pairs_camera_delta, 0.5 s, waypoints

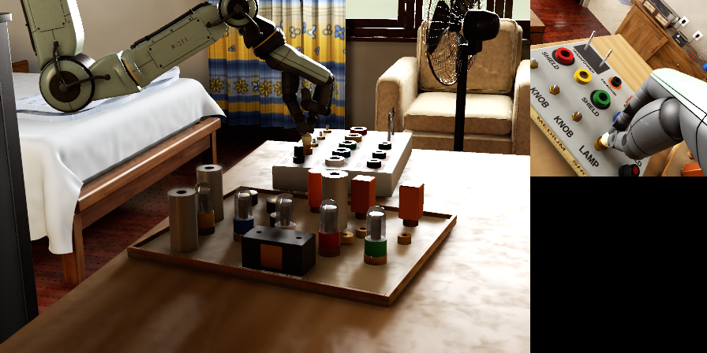R 82 -98 1493, 3 96 28, 100 -4 2, 0, tips 18 48 148, 23 60 150, 8 53 80, -13 51 71. Camera 433, -2 -96 -28

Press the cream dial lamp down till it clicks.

position x=-1 y=-17 z=-6 rotation rx=-0.1 ry=-0.3 rz=+0.9 grip=+1 thumb thumb_x=+5 thumb_y=+31 thumb_z=-13 index index_x=+5 index_y=-28 index_z=-14 middle middle_x=+0 middle_y=-1 middle_z=-1 ring ring_x=+0 ring_y=+0 ring_z=-1
